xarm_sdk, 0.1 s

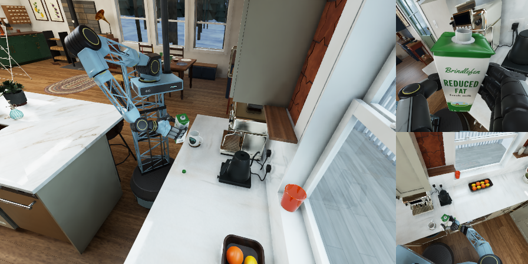R 515 30 261, -3 94 -34, 94 -9 -33, 62, tips 0 -45 176, 30 40 178, 0 40 178, -30 40 178. Camera 1398 -421 897, -69 46 -56, 53 85 4
arm.set_servo_cartesian([515.0, 29.7, 260.7, -136.6, -61.7, 44.6])
arm.set_gripper_position(347)
arm.move_thumb(0.0, -45.2, 175.6)
arm.move_index(30.3, 39.9, 177.7)
arm.move_middle(0.0, 40.2, 177.7)
arm.move_ring(-30.3, 40.4, 177.9)

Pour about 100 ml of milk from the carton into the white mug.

arm.set_servo_cartesian([477.0, 67.8, 262.7, -131.9, -59.5, 44.5])
arm.set_gripper_position(263)
arm.move_thumb(0.0, -20.9, 169.9)
arm.move_index(30.3, 26.2, 174.9)
arm.move_middle(0.0, 25.4, 174.8)
arm.move_ring(-30.3, 25.6, 175.0)
